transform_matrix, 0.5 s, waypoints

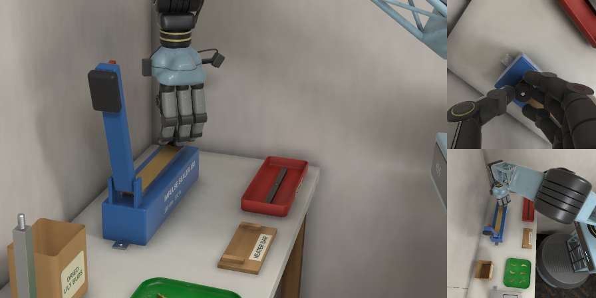R 636 -290 930, 0 -1 -100, -50 86 -1, 24, tips 0 -22 176, 30 12 176, 0 25 180, -30 13 176. Base. Camera 430 1016 1428, 8 -92 -37, -99 -10 3
matrix: -0.865 -0.503 0.001 0.636 -0.503 0.865 -0.005 -0.290 0.002 -0.005 -1.000 0.930; gripper: 0.024; thumb: 0.000 -0.022 0.176; index: 0.030 0.012 0.176; middle: 0.000 0.025 0.180; ring: -0.030 0.013 0.176
base: 0.000 0.000 0.000

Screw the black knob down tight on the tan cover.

matrix: -0.262 -0.965 -0.006 0.636 -0.965 0.262 -0.002 -0.289 0.003 0.005 -1.000 0.929; gripper: 0.028; thumb: 0.000 -0.025 0.175; index: 0.030 0.016 0.176; middle: 0.000 0.029 0.180; ring: -0.030 0.016 0.176
